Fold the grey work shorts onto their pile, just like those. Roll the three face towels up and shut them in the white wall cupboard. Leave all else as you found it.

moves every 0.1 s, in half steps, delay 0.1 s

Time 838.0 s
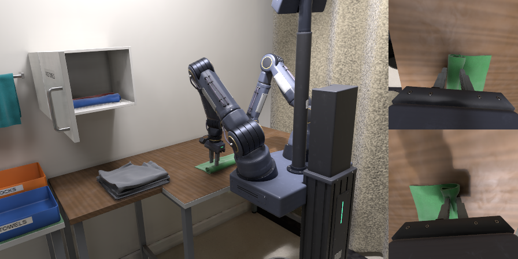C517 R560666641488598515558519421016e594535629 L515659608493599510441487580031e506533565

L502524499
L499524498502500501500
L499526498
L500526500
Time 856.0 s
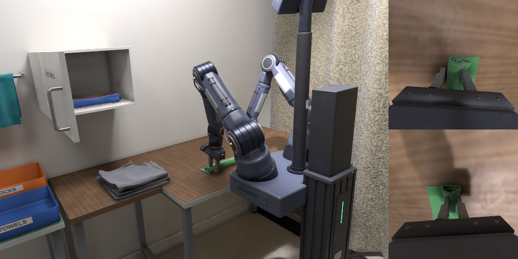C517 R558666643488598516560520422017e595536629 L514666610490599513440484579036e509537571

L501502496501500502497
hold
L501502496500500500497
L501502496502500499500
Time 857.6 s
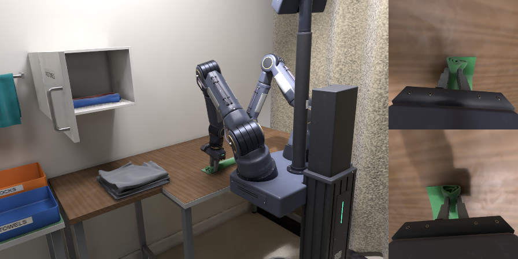C517 R558666642488598516560520422017e595536629 L514666610489598515441481578020e512536572

L501502496500500500497
hold
R504502499497500497500 L501502498498500499497
R506500498489502491500 L501498496488500493500
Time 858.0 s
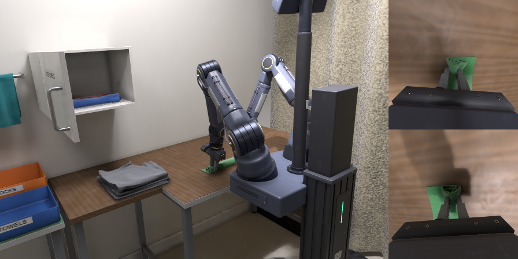C517 R558666643488598515560519422017e596536630 L514666610489598515441481578019e512536572

R507496494479504483500 L502494493477500485497
R508492492471502479497 L502490491472500481500
R508492490469502477500 L503490489471502479497
R508492490470502479497 L506490490471502479500
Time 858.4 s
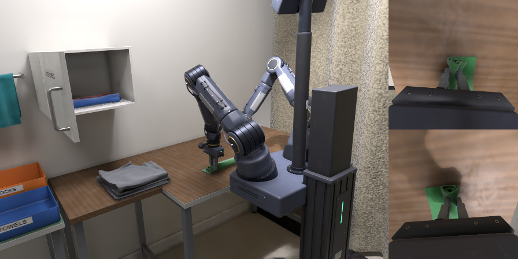C517 R559665642501600499560498420016e605543640 L514665609500600499440501580017e497542567

R508492490471502479497 L506492490471502479497
R508492492470500479497 L504492491471500477500
R506492492470500479497 L504492493471500479497
R504492493470502479497 L502492493471500479500
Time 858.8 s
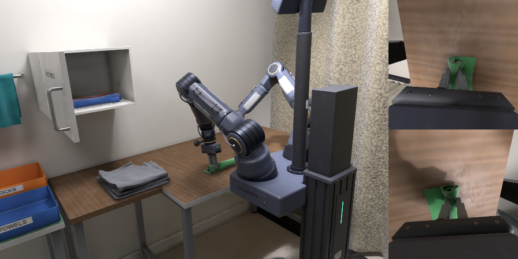C517 R560663640516596479557473422014e605550645 L515663607515596479443526578016e489551567

R503492495471500479497 L503492495471500479497
R503492495471500479500 L503492495471500479500
R503492495472500481497 L501492496472500481497
R503492497472500481500 L501492496471500479500
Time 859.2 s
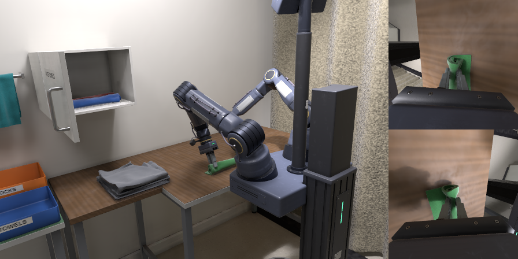C517 R561662640529587459551450430013e601559648 L516661607529587460448550570015e486560571

R502492499472500481497 L499494498471502479500
R500494500471500479500 L500494500470502481500
R499496502471500479497 L499496502470500481500
R497496505473500478500 L495496504472500481500
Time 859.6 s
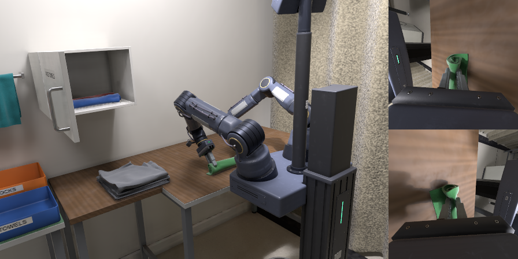C517 R561661640541572443542430442012e595571650 L515660607541572444458570558015e487572577

R493498506474500480497 L493498504474500480497
R492500508477500483500 L492500508477500483500
R492504510484500488500 L491504511482500488500
R491508513 L491508513493500496500
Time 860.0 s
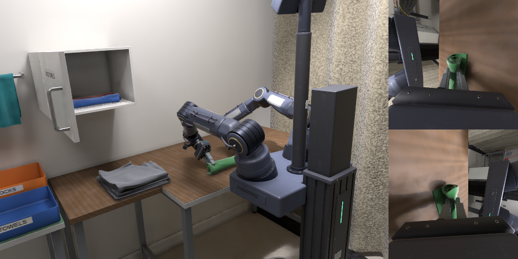C517 R559661642548556433533417454012e588584650 L514660609549556433467583545015e490585582

R489512513502498501500 L489512511502500501500
R490514515510498508500 L487514514510500508500
R490514515515500510500 L487514514513500511500
R494510510512500507500 L494508508511500509500
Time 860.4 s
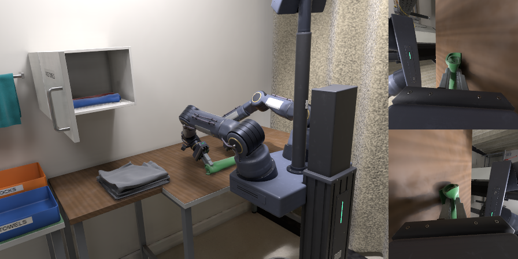C517 R556664645547561436536421451012e586585649 L511663613547561436464579549015e491586583

L497504503
R500500500502500501497 L499500498502500501497
L499500498
R501500498
